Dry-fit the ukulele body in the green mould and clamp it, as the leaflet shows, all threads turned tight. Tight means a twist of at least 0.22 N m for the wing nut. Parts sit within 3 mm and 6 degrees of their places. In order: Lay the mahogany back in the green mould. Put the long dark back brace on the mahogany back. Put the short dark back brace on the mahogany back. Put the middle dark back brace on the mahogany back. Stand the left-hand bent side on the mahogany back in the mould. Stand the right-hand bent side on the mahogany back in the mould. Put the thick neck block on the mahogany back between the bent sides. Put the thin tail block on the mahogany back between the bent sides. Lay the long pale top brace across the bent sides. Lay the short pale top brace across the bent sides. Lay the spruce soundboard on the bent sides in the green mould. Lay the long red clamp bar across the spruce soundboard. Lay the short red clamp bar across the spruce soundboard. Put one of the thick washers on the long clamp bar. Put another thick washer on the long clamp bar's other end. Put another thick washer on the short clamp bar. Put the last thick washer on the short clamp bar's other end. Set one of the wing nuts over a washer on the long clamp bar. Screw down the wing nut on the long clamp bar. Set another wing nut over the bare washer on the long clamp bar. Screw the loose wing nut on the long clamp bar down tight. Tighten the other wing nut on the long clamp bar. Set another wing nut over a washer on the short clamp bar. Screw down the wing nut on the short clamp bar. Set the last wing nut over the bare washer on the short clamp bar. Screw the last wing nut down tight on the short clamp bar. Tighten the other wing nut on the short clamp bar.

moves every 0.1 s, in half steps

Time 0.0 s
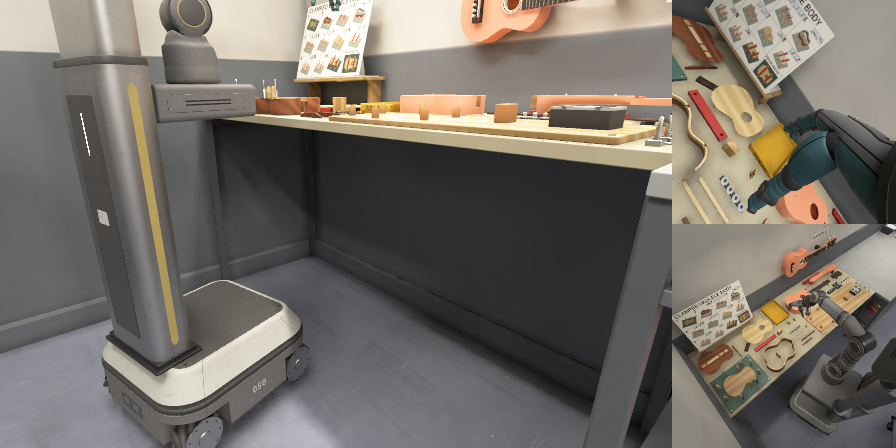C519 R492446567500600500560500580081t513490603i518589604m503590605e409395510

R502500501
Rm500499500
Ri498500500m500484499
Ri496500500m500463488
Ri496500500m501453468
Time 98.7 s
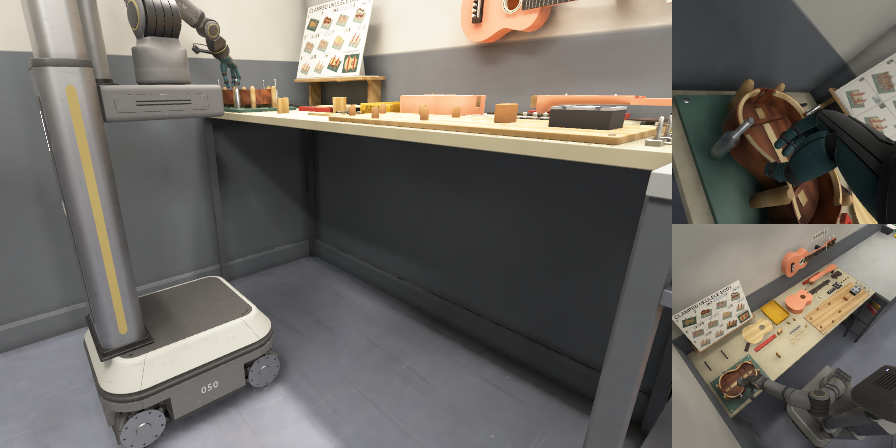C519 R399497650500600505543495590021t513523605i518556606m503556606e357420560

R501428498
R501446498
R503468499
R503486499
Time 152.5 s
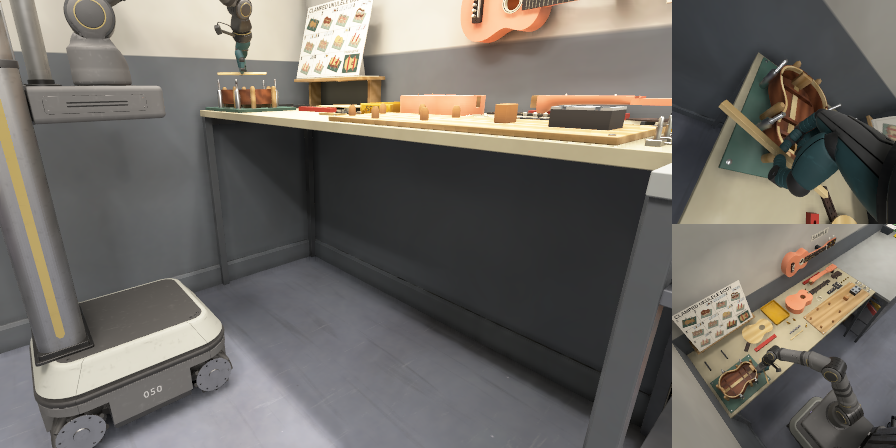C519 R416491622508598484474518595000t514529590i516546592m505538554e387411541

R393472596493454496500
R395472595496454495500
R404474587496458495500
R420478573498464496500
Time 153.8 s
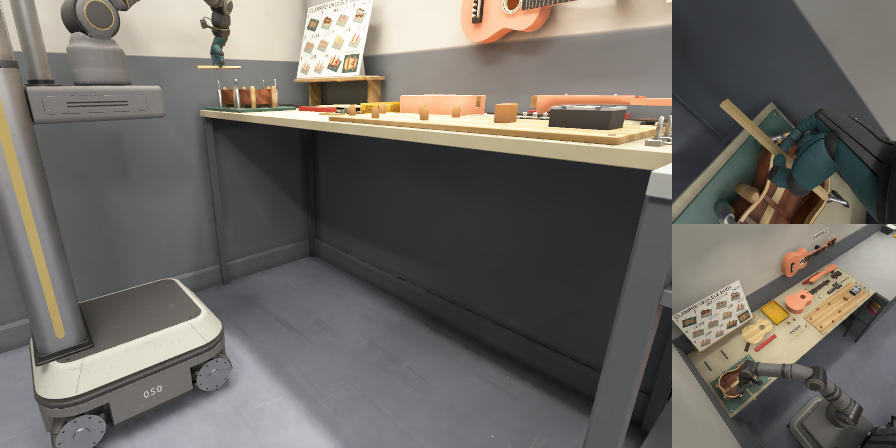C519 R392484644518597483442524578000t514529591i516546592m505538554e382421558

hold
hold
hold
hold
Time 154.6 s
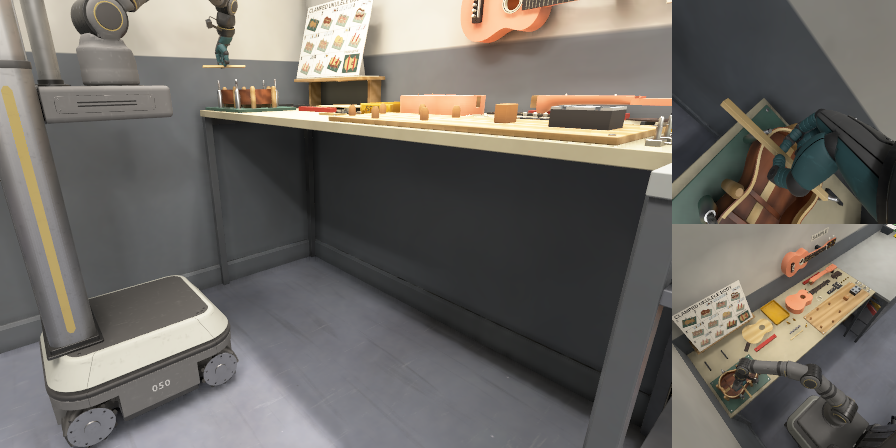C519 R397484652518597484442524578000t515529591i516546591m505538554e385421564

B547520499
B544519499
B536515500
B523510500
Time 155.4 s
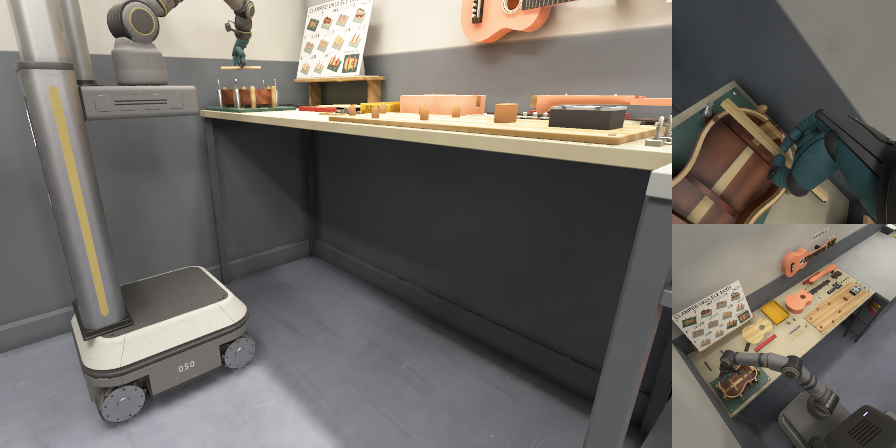C519 R406484669518597483442524578000t515529591i516546591m505538554e396421584

hold
hold
hold
R501530498507500504500
R503562499512500507500
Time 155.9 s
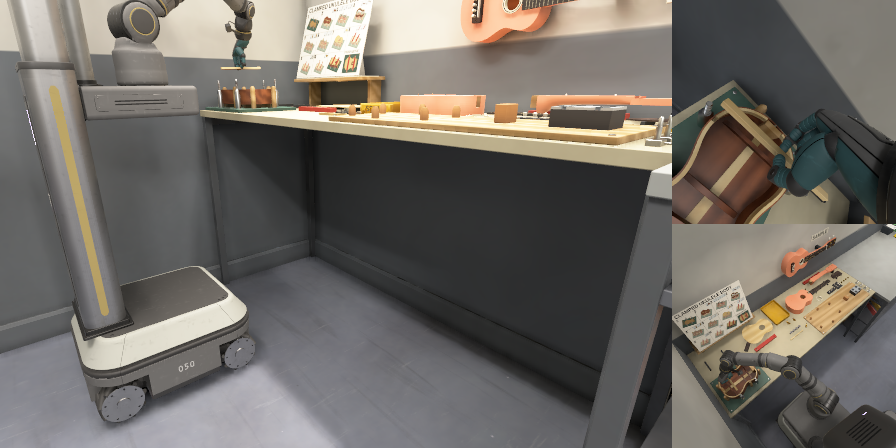C519 R406485670517597484442523578000t515529591i516546591m505538554e396421584

R501582498515500509500
R501580498515500509500
R499556497512500507500
R499530497
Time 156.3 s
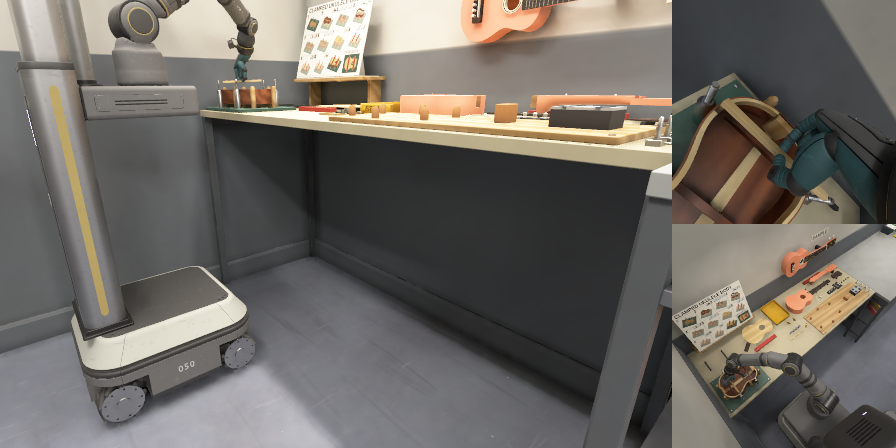C519 R406498670513599492441514580000t515529591i516546591m505538554e401423582

hold
hold
hold
hold
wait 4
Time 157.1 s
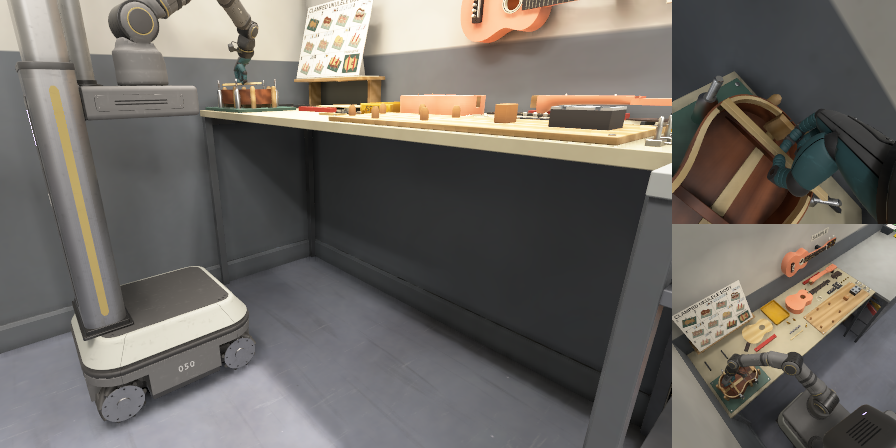C519 R406499670512599493441513580000t515529591i516546591m505538554e401424582

R500500500490500494500
R500502500482500487500
R498510499482500484500
R500518500487502487500
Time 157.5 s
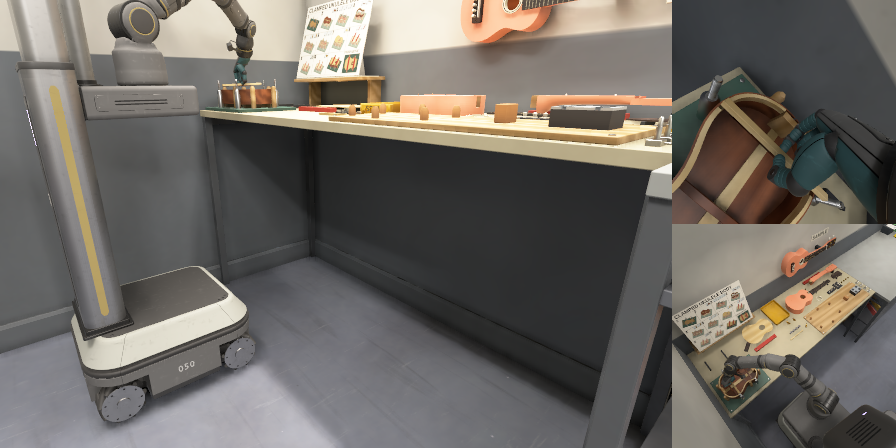C519 R406500670518597485442522578000t515529591i516546591m505538554e399424585

R501520498
R501518498
R498512499498504499500
R494508499497508501500
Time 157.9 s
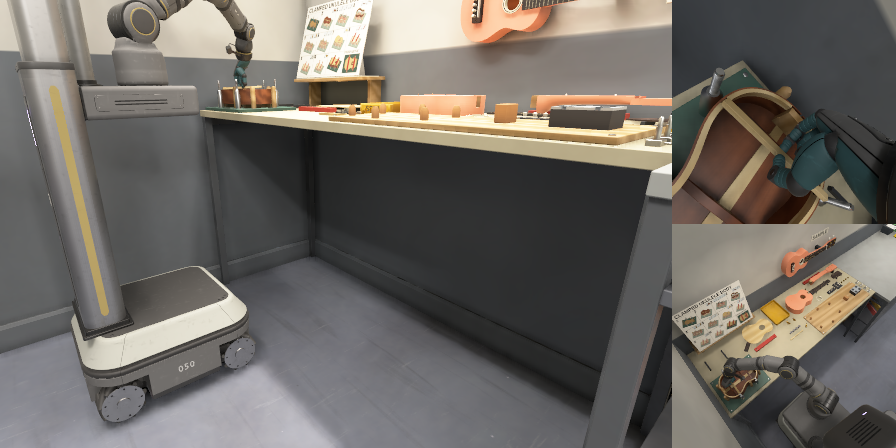C519 R406503670520597483444525579000t515529591i516546591m505538554e397425586

R494506499498510503500
R497504498497508505500
R500502500497502505500
R501502503500496504500
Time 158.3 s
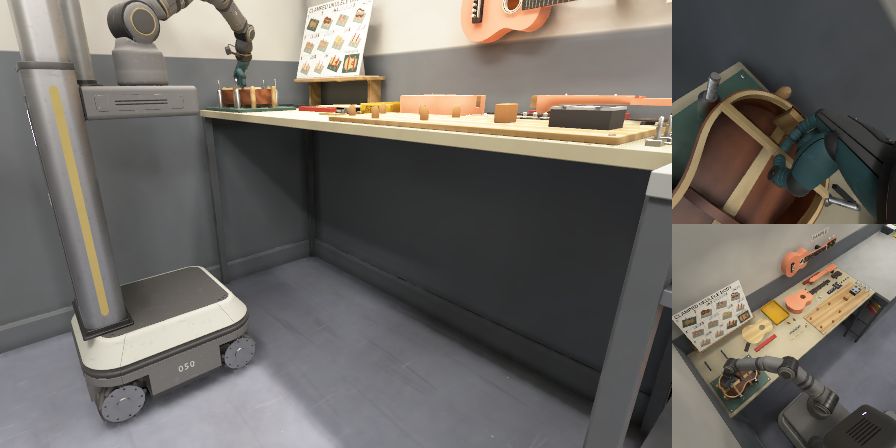C519 R405504670517597480446526580000t514529591i516546591m505538554e397426587

R501502503512494512500
R503502499523496519500
R505504496532496524500
R505504496532496524500
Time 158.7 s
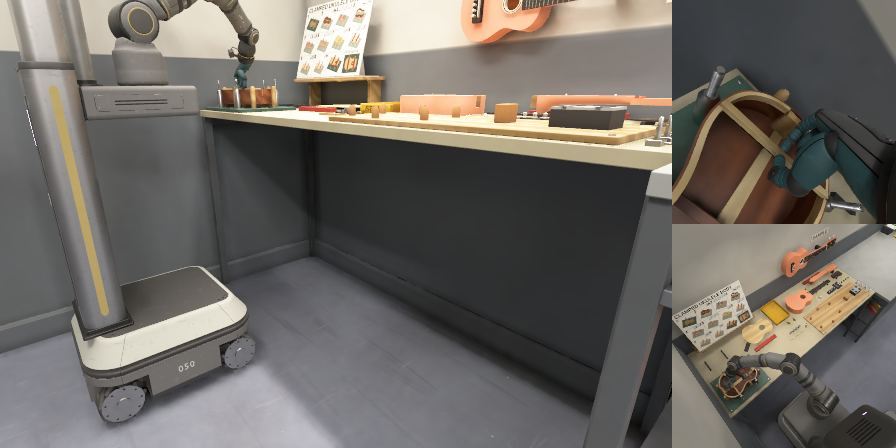C519 R405505670507599493442510581000t515529591i516546591m505538554e402427584

R505502496522496518500
R504502498
R502502497502498504500
hold
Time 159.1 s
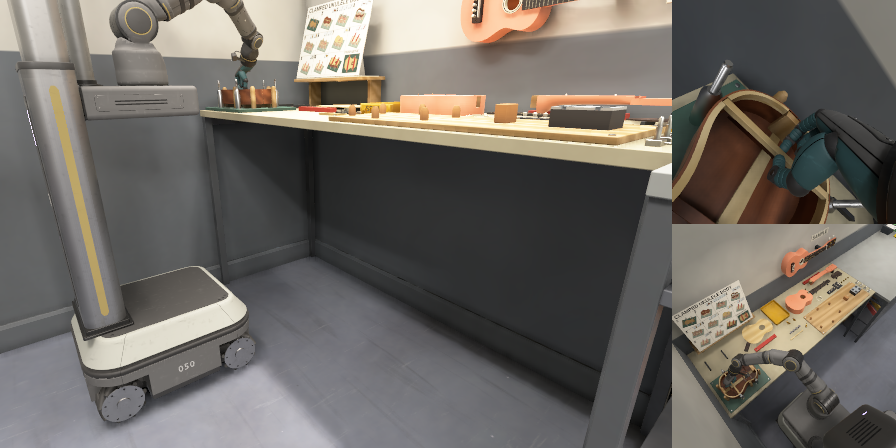C519 R405505670502600499440501580000t515529591i516546591m505538554e407428580

R501500498
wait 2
Rt500503499i500497499
Rt500501500i500499500
Rt500499500i500501500
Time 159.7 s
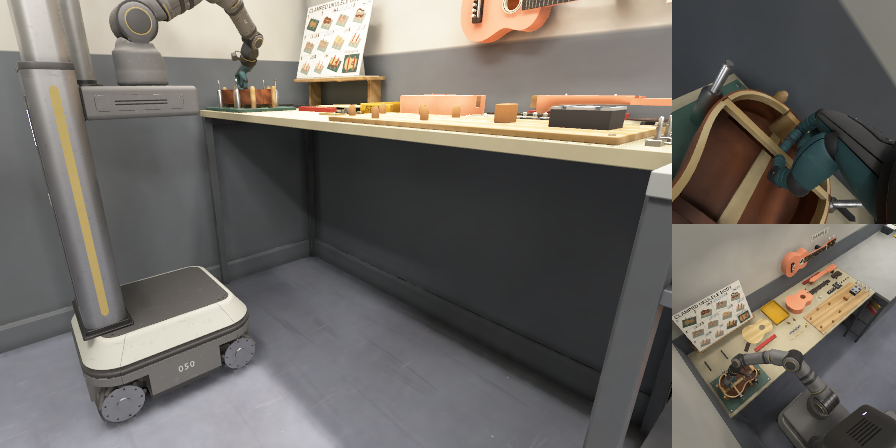C519 R405505670502600499440502580001t515528591i516546592m505538554e407428581

Rt500498500i500501500
Rt500498500i500502500
Rt500497500i500503500
Rt500494501i499507500m500500501
Rt500495500i499508500m500499504
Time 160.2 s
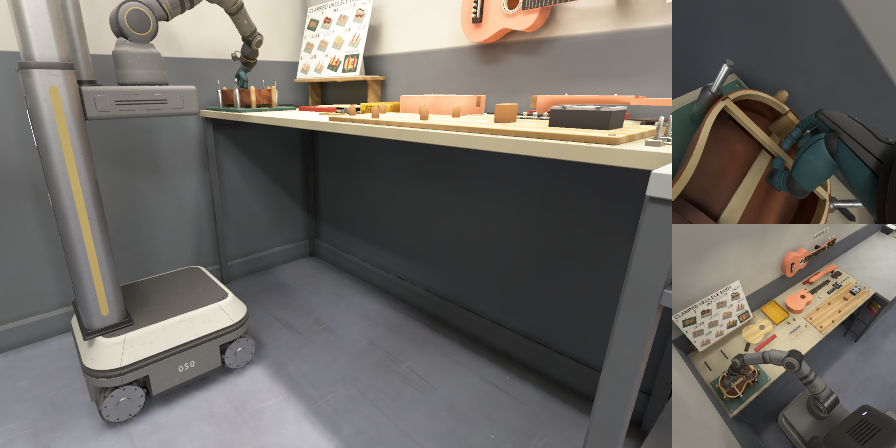C519 R405505670502600499440502580007t514524591i515550592m505538554e407428581

Rt500498499m500499506
Rt500500499m500499506
R501496498m500500504
R501480498m500500503
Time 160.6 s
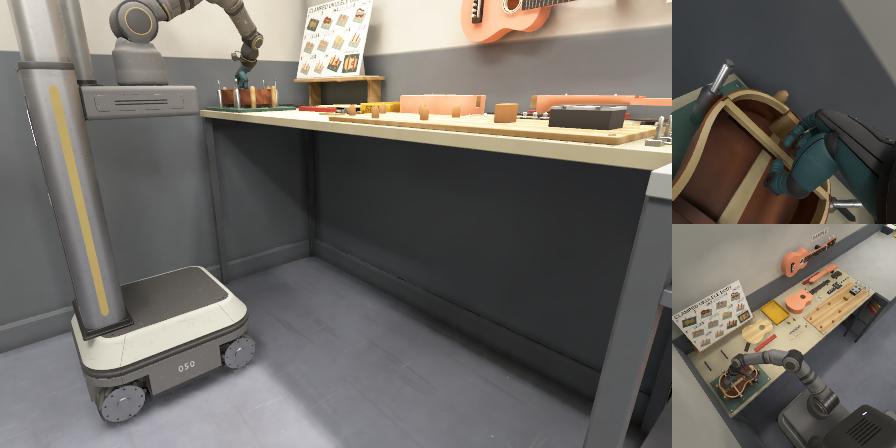C519 R405505670502600499440502580011t514522590i515556592m505536560e407428581

R503462495
R510442487
R521432473
R540430454
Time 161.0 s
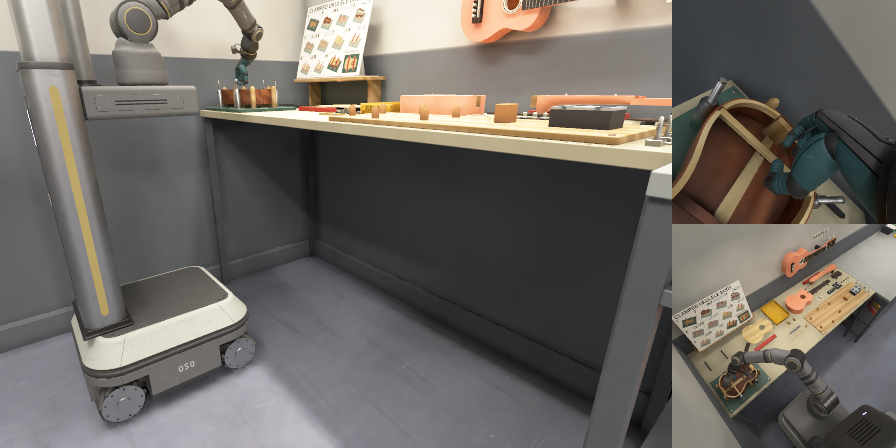C519 R407498668502600499440502580011t514523590i515556592m505536562e406424578

R553434437
R554444435
R546458441
R530476462
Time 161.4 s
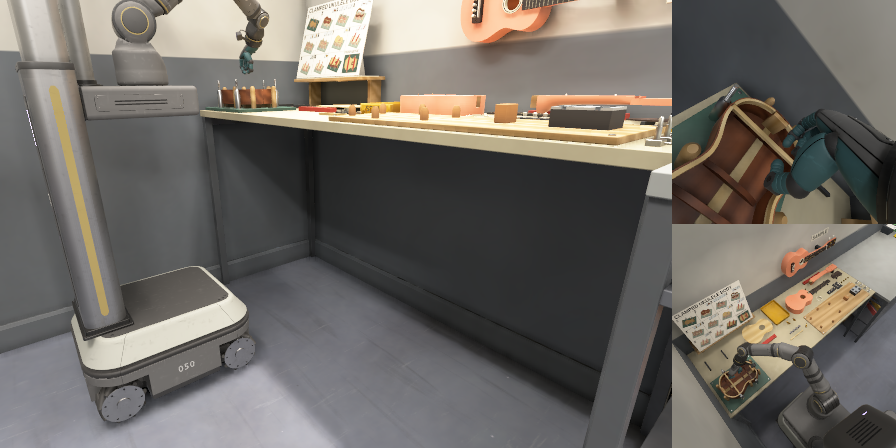C519 R414488659502600499440502580011t514522590i515556592m505536562e407418569

R515488479
R507496493500500500500
hold
hold
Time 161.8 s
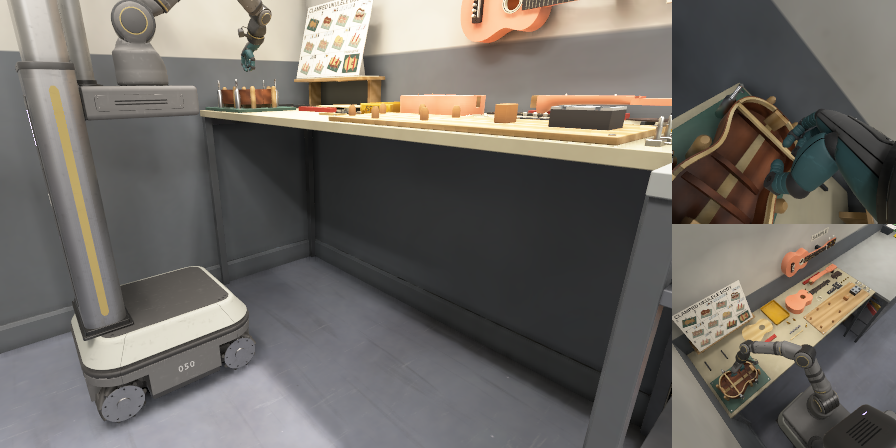C519 R416487656502600499440502580011t514522590i515556592m505536562e407417567

R519504477500512500500t500503500i500497500
R541512452498524499500t500502499i500498499
R563520424498538499500t501507497i501493497m500500498
R578524407498546499500t500501500i500499500m500501500
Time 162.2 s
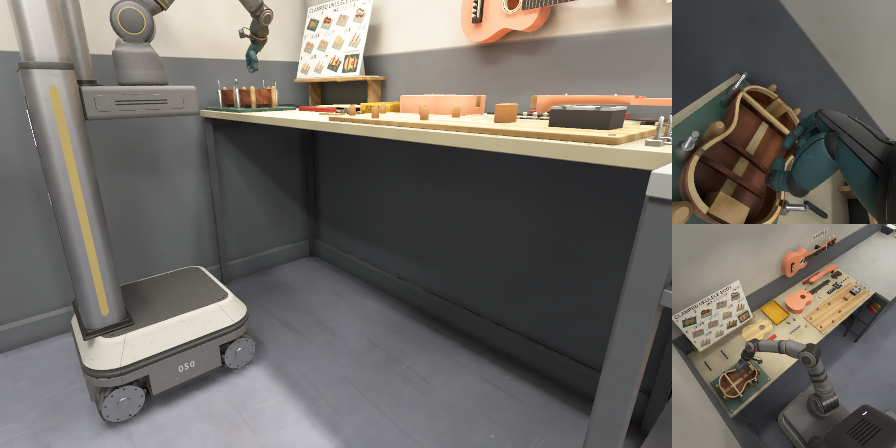C519 R423489649502600499452502588005t515527589i515551590m505536561e407414563

R587526396498552499500t500505499i501495499m500500499
R590528393497554501500t500498502i500502502m500500501
R591528391497554501500t500501500i500498500
R591530391497554501500t500498501i499502501
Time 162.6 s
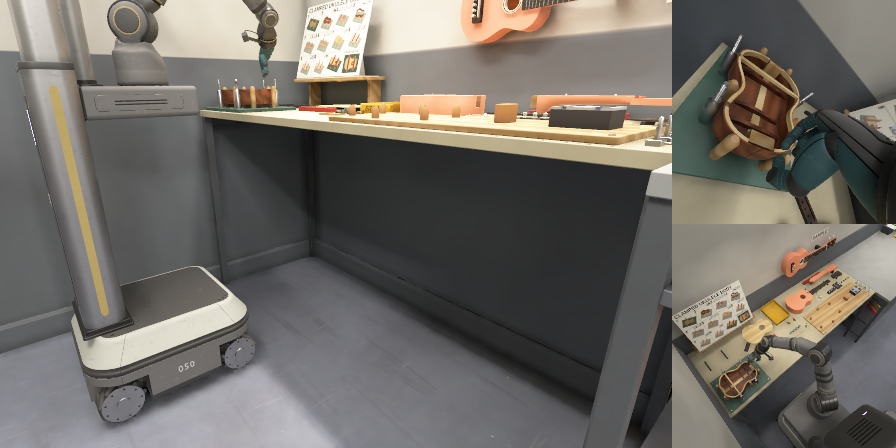C519 R435493634501600497476503597004t515527590i515551591m505536562e405410552

R592530392496554500500
R592530392496554500500
R590528393497554501500i500501500
R591528391497554501500
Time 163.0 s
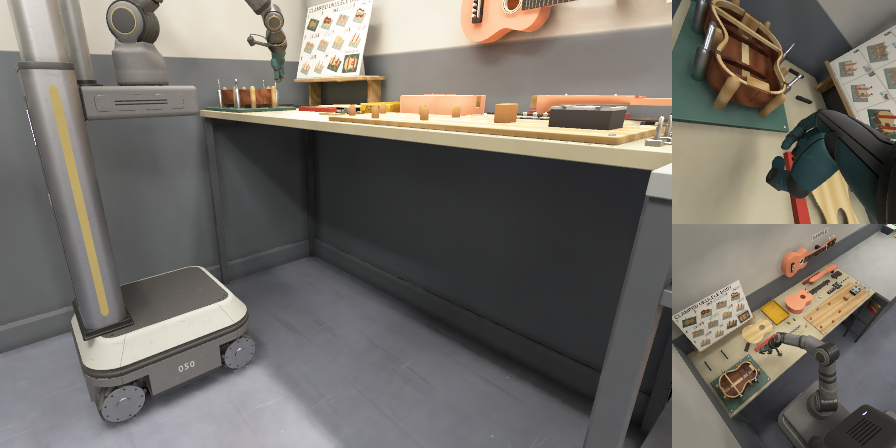C519 R452499614500600495510505599006t515526590i515552592m505536562e404408546

R591528394497554501500
R591528394496554500500
R591530394497554501500
R591528391497556501500
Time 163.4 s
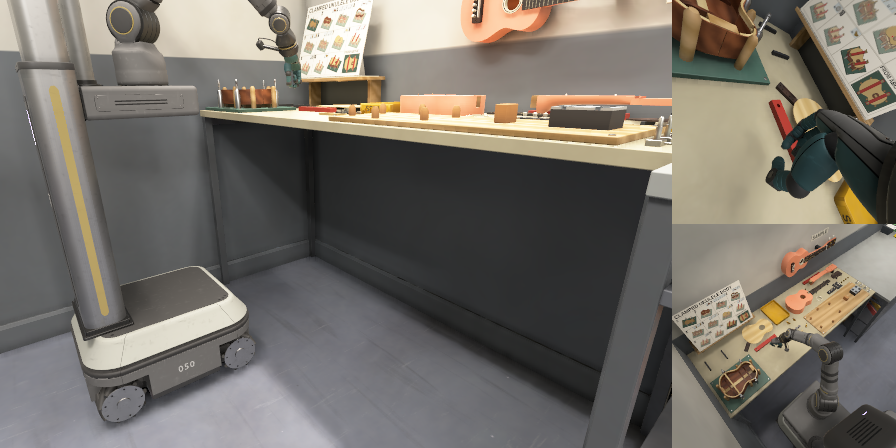C519 R466503597497600494540506592006t515526590i515553591m505536562e406409541

R591530391497556501500
R591528391497554501500
R591530394497554501500
R587528396497552501500
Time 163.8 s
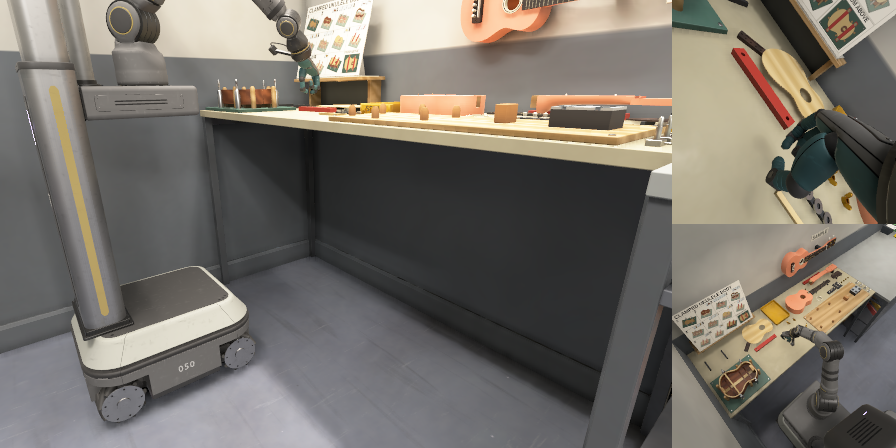C519 R481508579495600494566508575006t515526590i515553591m505536562e409412538

R576524411497546501500
R561518427497536501500
R537512455498522499500
R519506477
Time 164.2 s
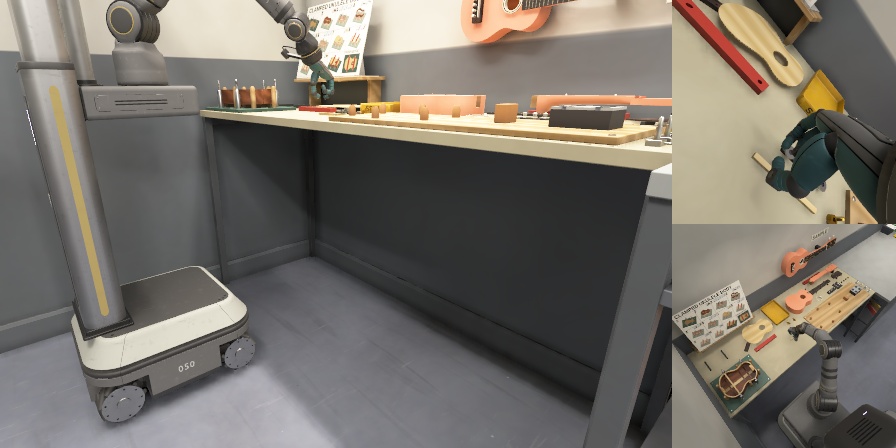C519 R490511568493600495579509561006t515526590i515553591m505536562e413415538

R507502493500504500500
R503500499500502500500
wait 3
R500498500
R500500500
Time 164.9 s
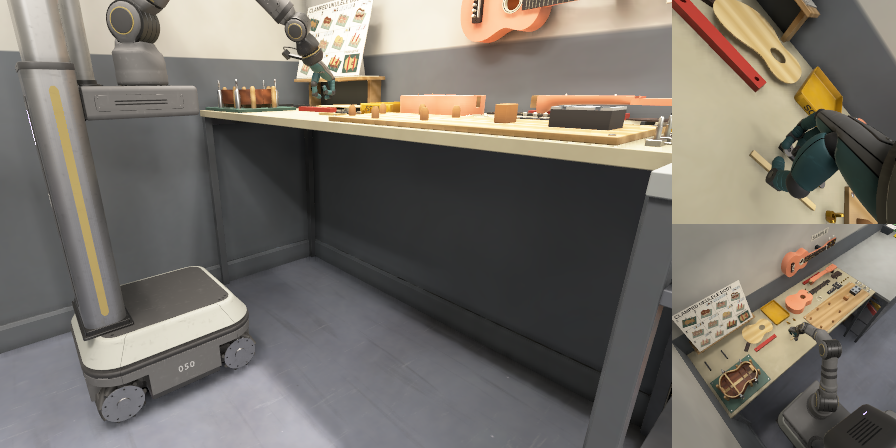C519 R490511567493600495579509560006t515526590i515553591m505536562e413416538

R500512500
R499528502498500499500
R499546502
R497558501
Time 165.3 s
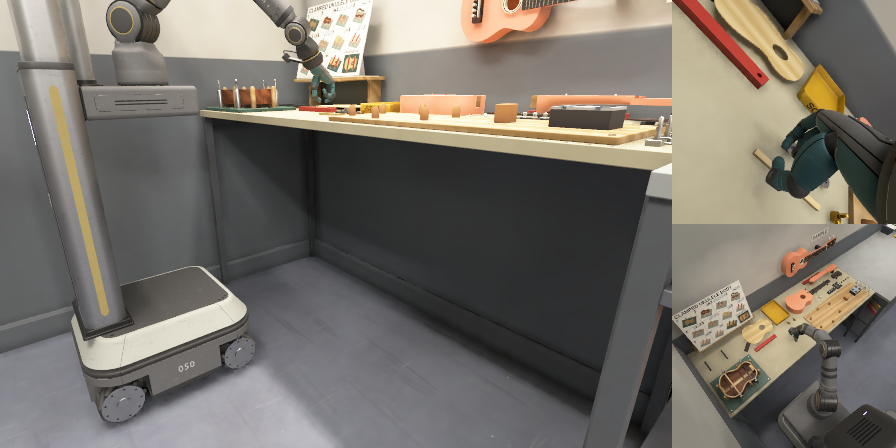C519 R490515568493600494579509560006t515526590i515553591m505536562e415417538

R500554500
R500542500
R500526500
hold
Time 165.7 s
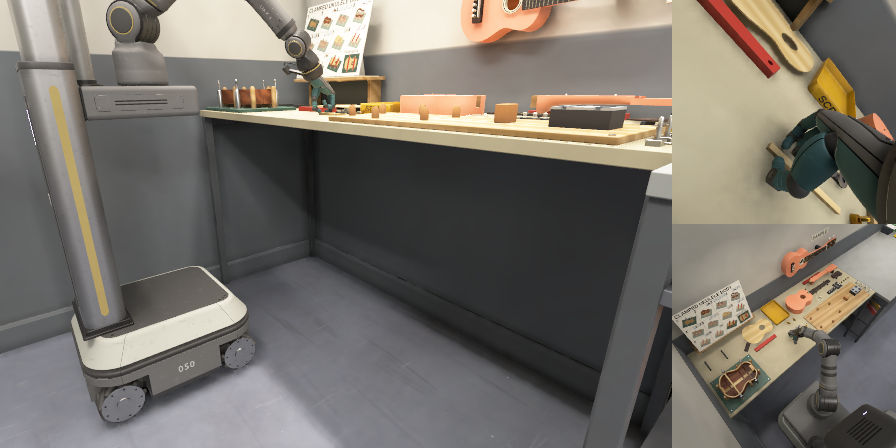C519 R490522568493600494579509560006t515526590i515553591m505536562e418421537

hold
hold
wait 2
Rt500505500i500496500
hold
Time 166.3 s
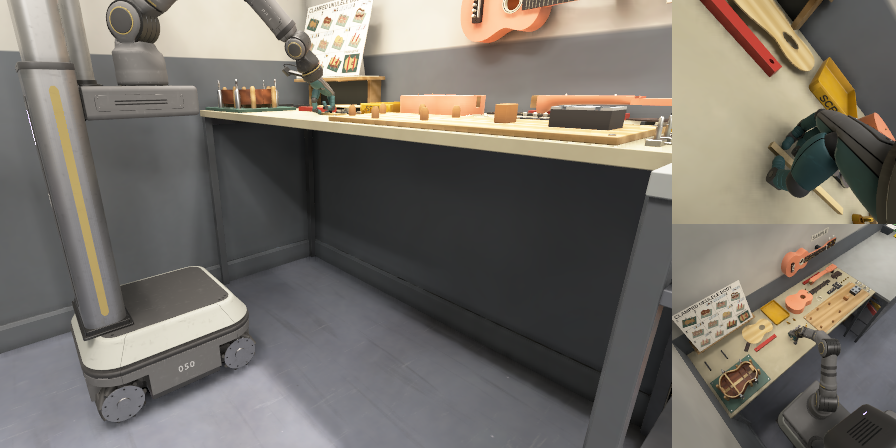C519 R490523568494600494580509560003t515528590i515551591m505536562e418421536

Ri500496500
Rt500503500i500496500
Rt500498500i500499500
Rt500500499i500499499m500500499
Rt501502498i501498498m500500497
hold
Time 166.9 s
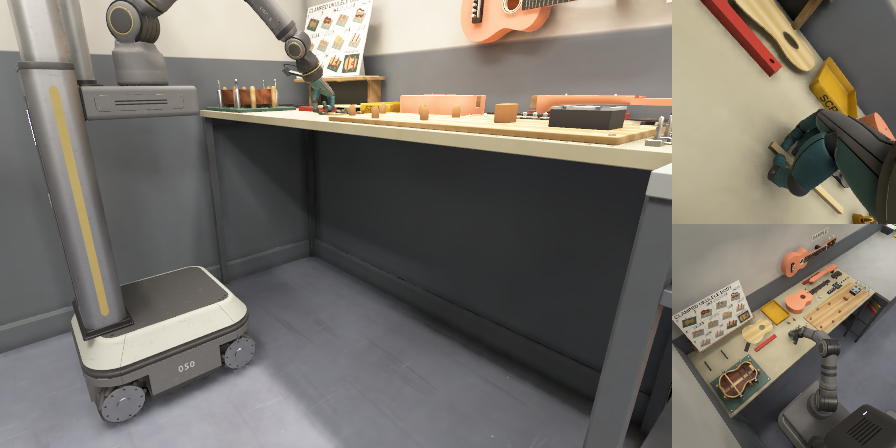C519 R490523568494600494580509560000t515530590i515548591m506536561e418422536

R500494500t500503499i500497500m500500497
R500484500i500497500m500500497
R500470500
R500460500t501503499i501497498m500500497
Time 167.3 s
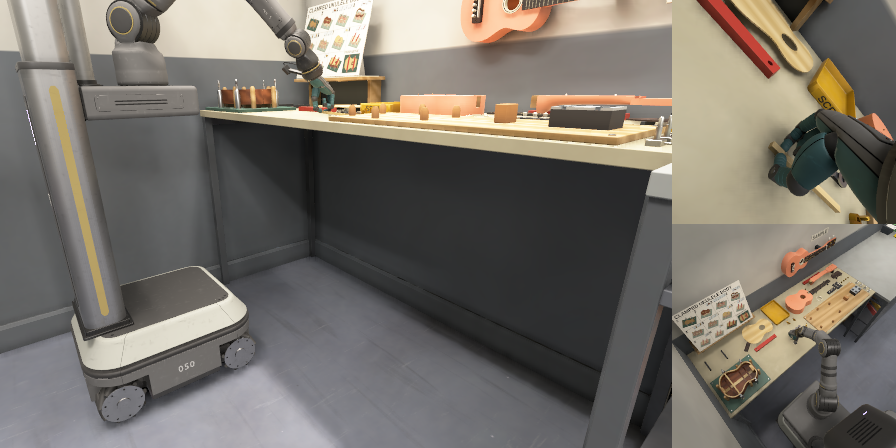C519 R490522567494600494580509560000t515530590i515548591m506536558e417420537

R502460501
hold
R500486500i500497499m500501499
hold
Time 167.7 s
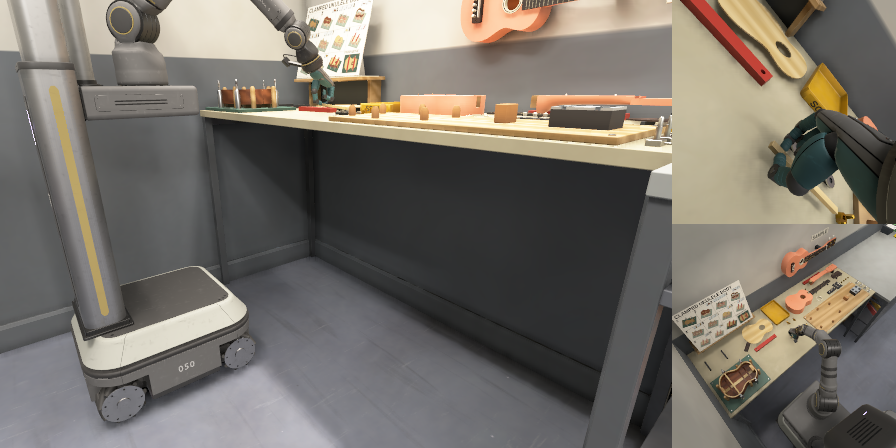C519 R490516568494600494580509560000t515530590i516547591m506537555e415418538

R500498500
hold
R498498503500498500500
R481488519497488501500
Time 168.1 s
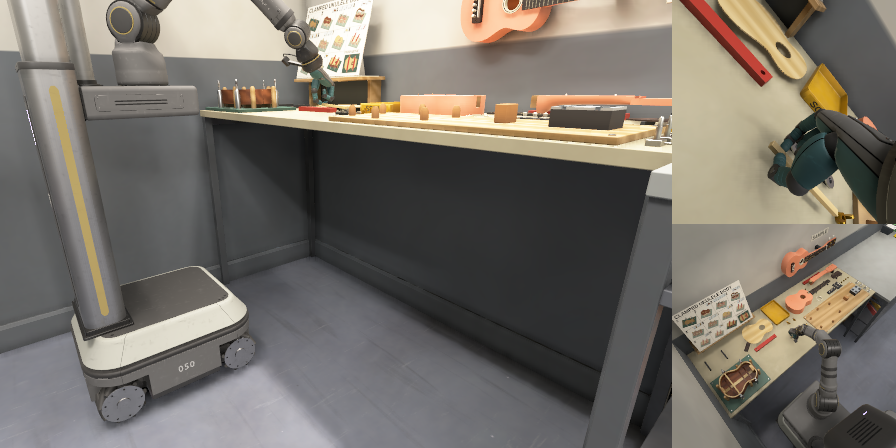C519 R490516568494600494579509560000t515530590i515547591m506537555e415418538

R460476539496474500500
R433466562494460501500
R417460578493448500500
R406462588492442502500
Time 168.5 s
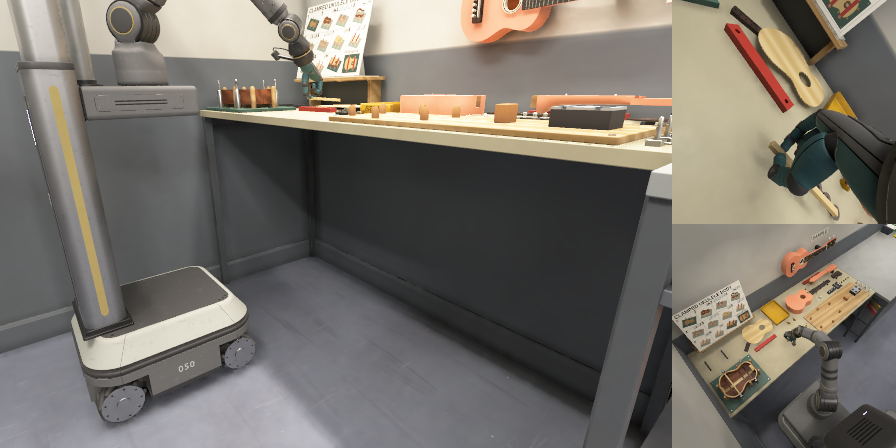C519 R479511577495599489564511576000t515530590i515547591m506537555e411413539

R401464592493438503500
R398468592493438503500
R398470592493438503500
R398472592493438503500
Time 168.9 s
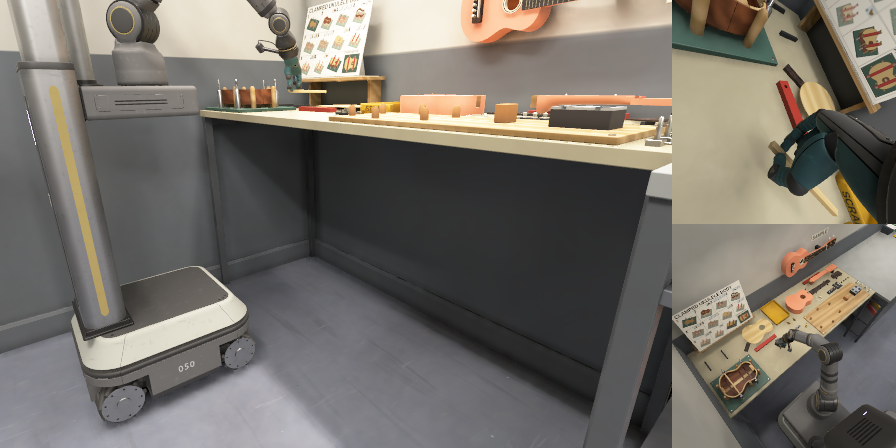C519 R463505593499599484534515593000t515530590i515547591m506537555e405408542

R397472594493438503500
R397474594493436503500
R397474594492436502500
R397474594493436500500
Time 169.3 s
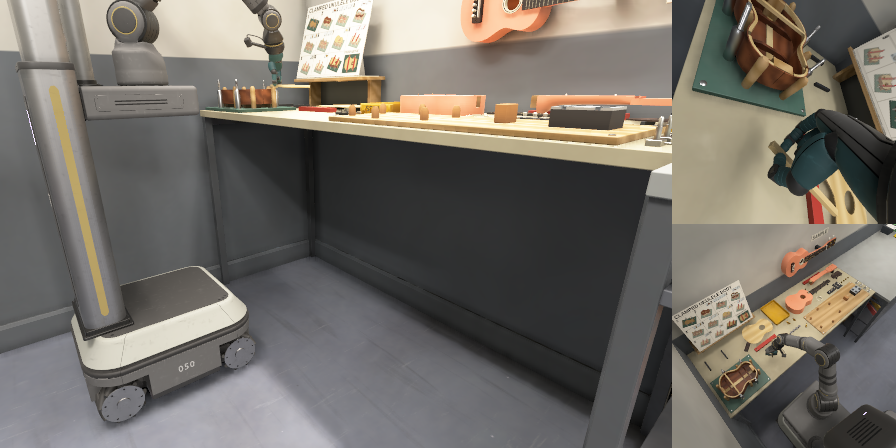C519 R447501608504598480499520598000t515530590i515547591m506537555e401406547

R398474592493438500500
R397476591493438500500
R396480593493438500500
R396488593493438500500
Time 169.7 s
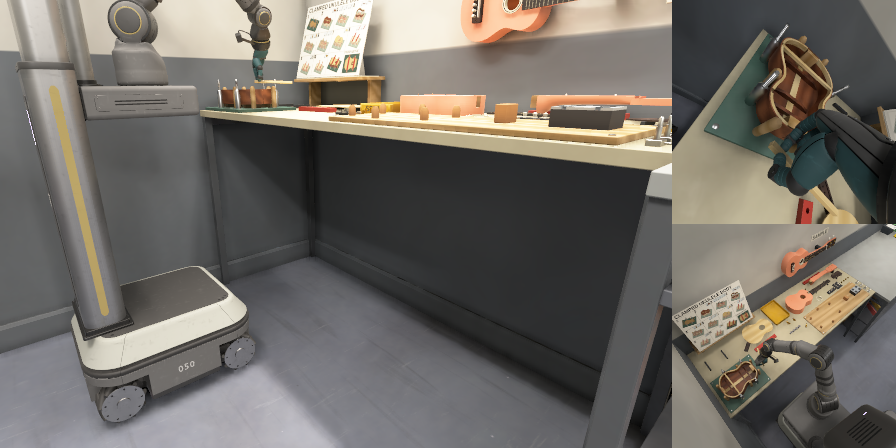C519 R430497623512597479466524591000t515530590i515547591m506537555e400406553

R399494591493440500500
R412502577493448503500t500503499i501496498
R432506561494460501500
R458506538496476502500
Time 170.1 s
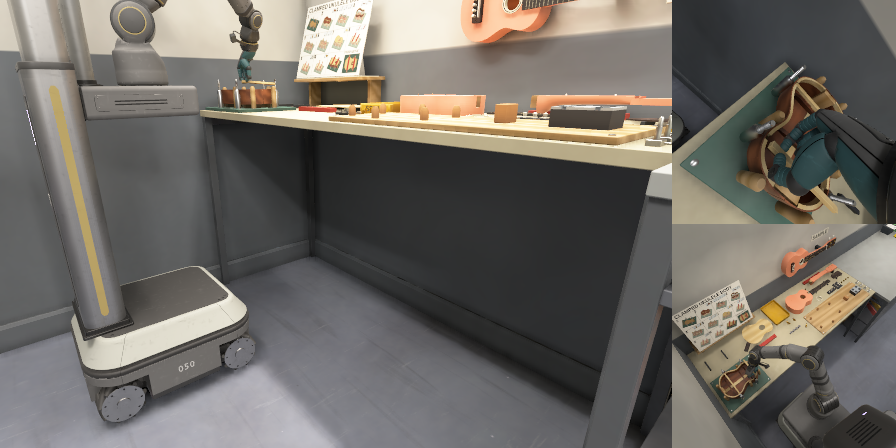C519 R417498636517596480442527577000t515530590i516547591m506537555e401409562

R480504518
hold
hold
hold
R501502498501502498500
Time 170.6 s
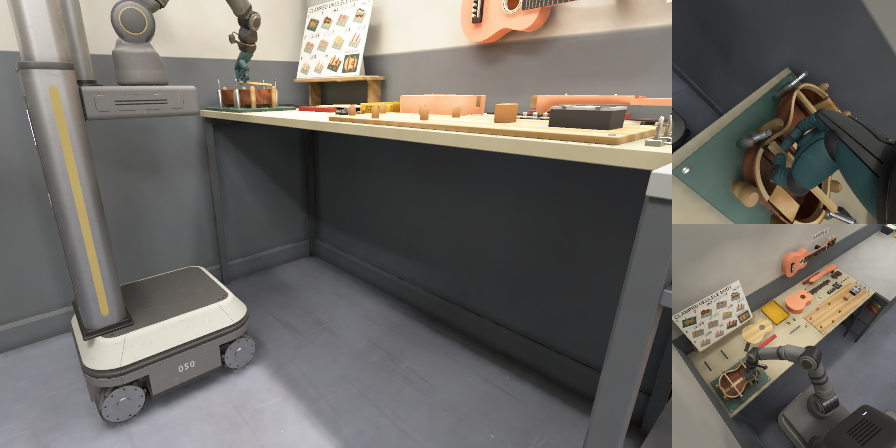C519 R415498637517596480439527575000t515530590i516547591m506537555e402410564

R501504498500504496500
R501510498501504494500
R499514497500504496500
R500516500
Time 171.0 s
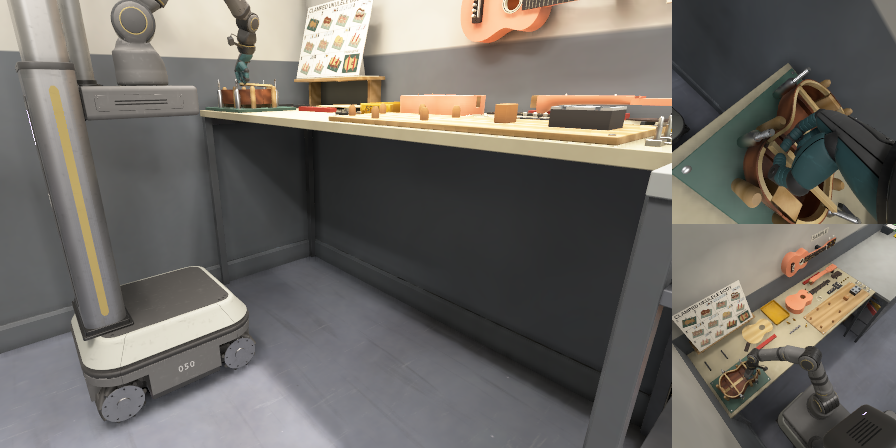C519 R415500637520596480442528576000t515530590i516547591m506537555e401410564

R500516500500500500500
R501514503500496500500
R502510504501490498500
R503508502502490497500
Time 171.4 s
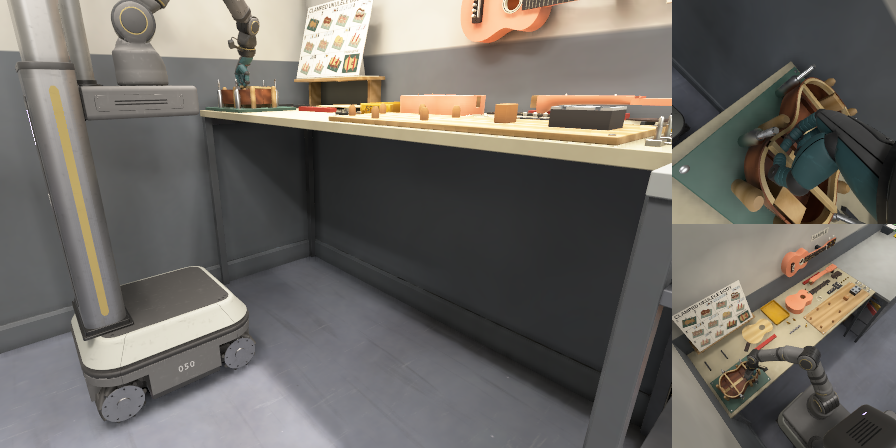C519 R415502638520596480440528575000t515530590i516547591m506537555e402411565

R502506501503492495500
R499506502505500496500
R496504502506504499500
R497504501514506508500
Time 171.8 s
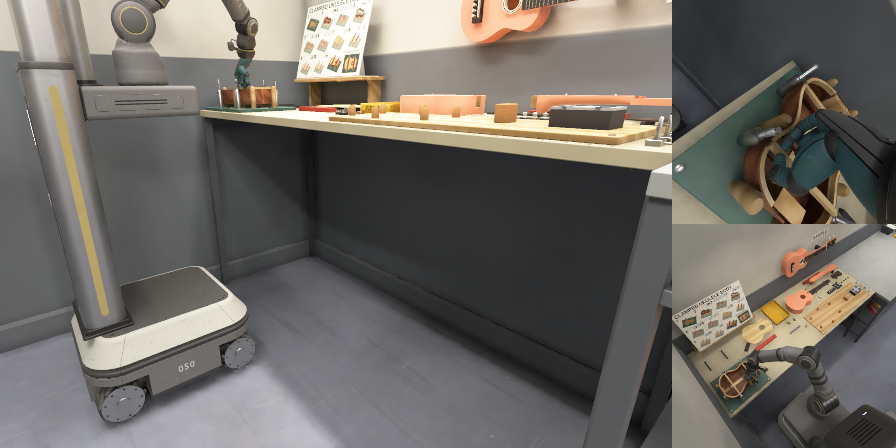C519 R415503638522596483440528575000t515530590i516547591m506537555e402411565

R499504497524504517500
R503504495532504524500
R504504493533504527500
R505504496522504518500
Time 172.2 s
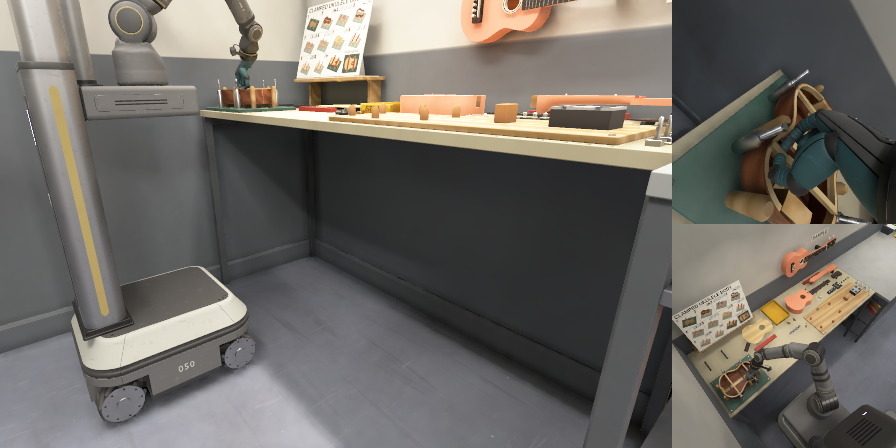C519 R415504638510599498439508579000t515530590i516547591m506537555e407413558

R504504498512504507500
hold
R501502498
hold
hold
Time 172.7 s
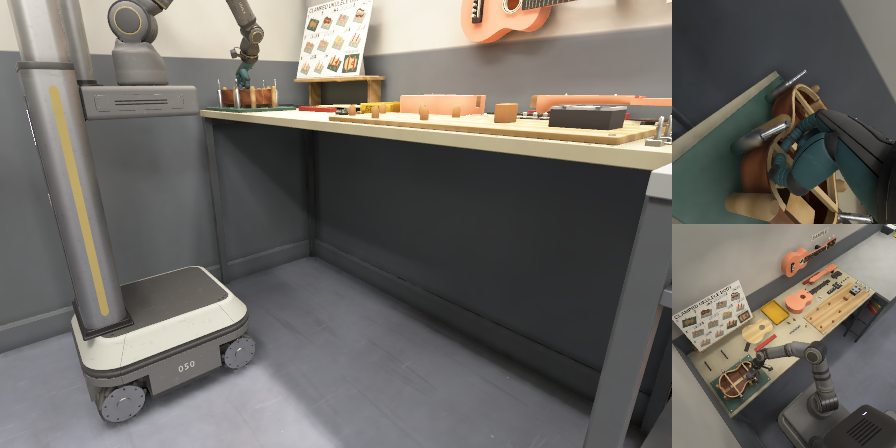C519 R415505638508600501440504580000t515530590i516547591m506537555e409414556

hold
Rt500502500i500498499
Rt501500500i500499500
Rt500499500i500501500
Rt500498500i500502500
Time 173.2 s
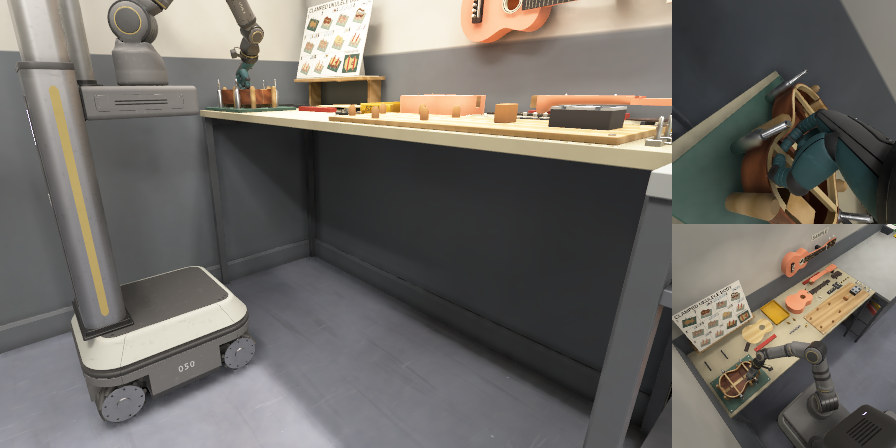C519 R415505638509600501440504580000t515530591i516548592m506537555e409414556

Rt500497500i500503500
Rt500497500i500503500
Rt499492501i499507500m500499503
Rt500491502m500500505
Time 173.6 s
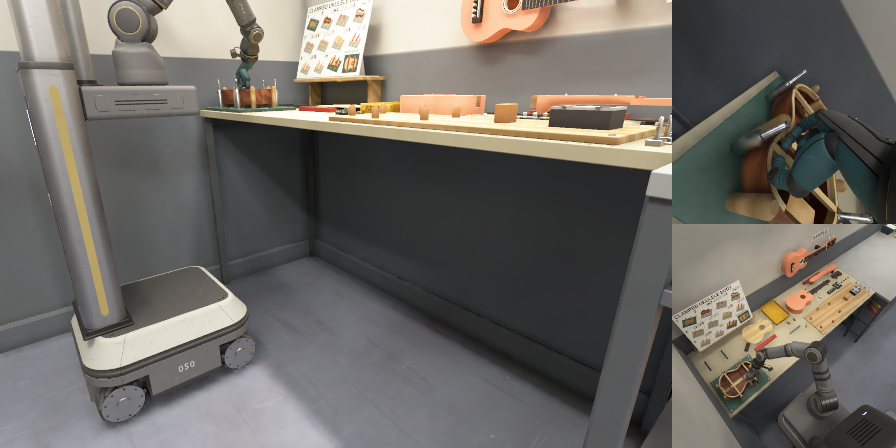C519 R415505638509600501440504580005t514527590i515552592m506537555e409414556

Rt500491502m500500505
Rt500493500m500500504
R502492497m500500503
R502474497
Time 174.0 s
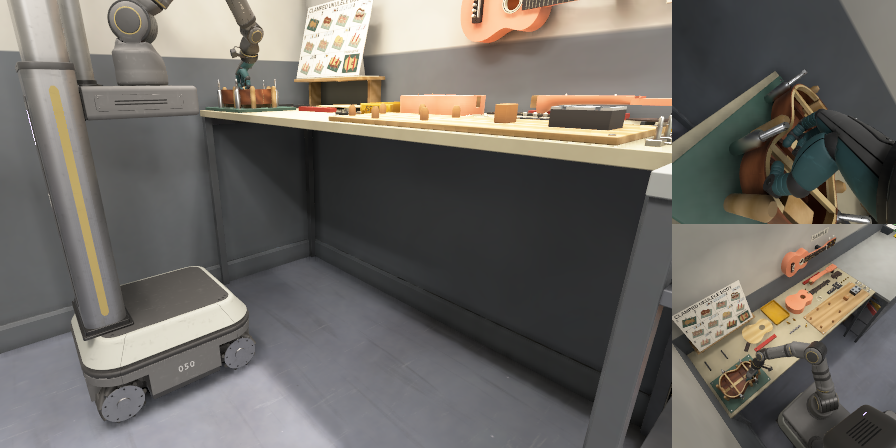C519 R415504638509600501440505580014t514520590i515556592m506537561e409414556

R507452493t501497500
R514436485t501501500e469470481
R527430467t501504500
R545432446t500505500
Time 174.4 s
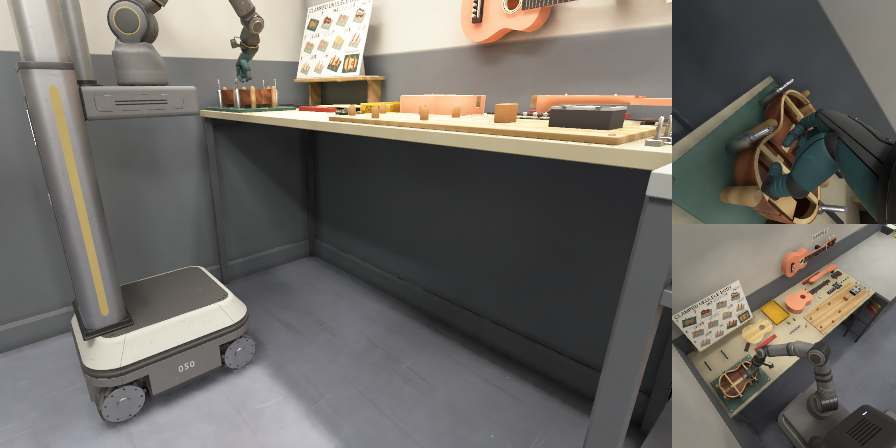C519 R417496636509600501440504580015t515519590i515556592m506537562e405410553

R553442434t500503500
R553456434
R540470450
hold
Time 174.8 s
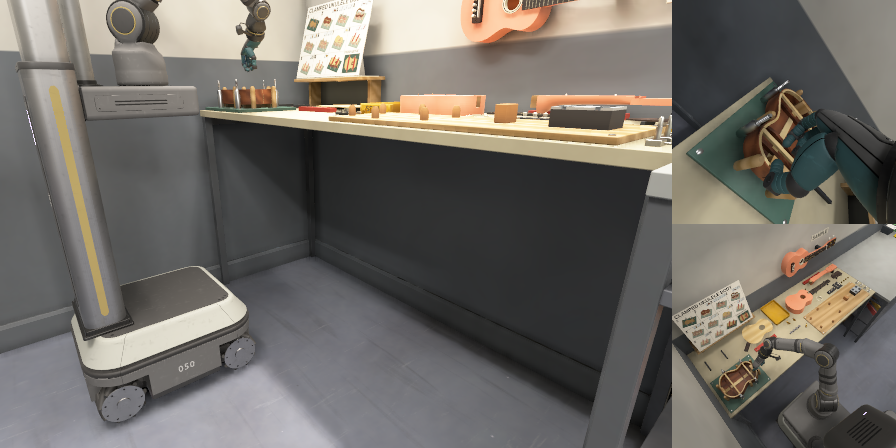C519 R424488627509600501440504580012t515522590i515556592m506537562e402406546

hold
R505498496
hold
hold
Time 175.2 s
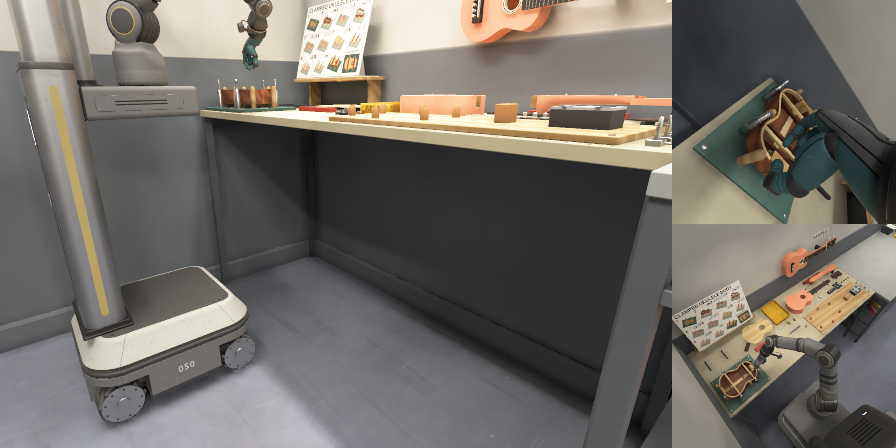C519 R426487624508600501440504580012t515522590i515556592m506537562e401406545

hold
Rt500498504i499504505
Rt500489511i498513511
Rt500478514i498525512
Rt499475510i499524507
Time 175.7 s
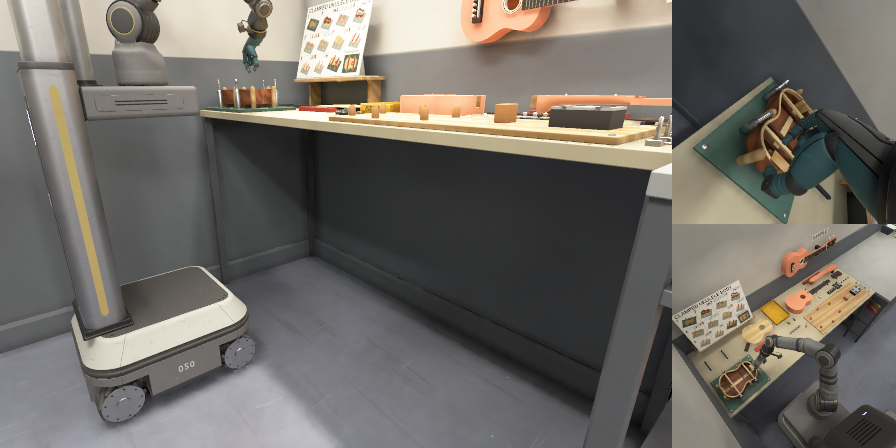C519 R426487624508600501440504580023t515516598i513566601m506537562e401406545

Rt499478502i500518500
Rt498488498
Rt499494498i501503499
hold
